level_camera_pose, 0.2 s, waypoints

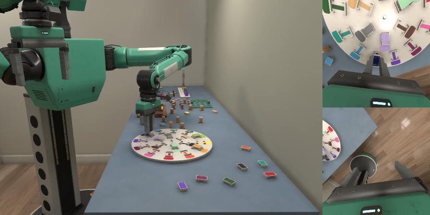R -294 77 606, 0 100 0, -53 0 -85, 110. L -55 341 958, 0 100 0, -59 0 -81, 19. Base. Camera 387, 0 25 97, 100 1 0
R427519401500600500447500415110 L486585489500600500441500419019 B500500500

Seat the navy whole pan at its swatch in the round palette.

L486587489500600500441500419013
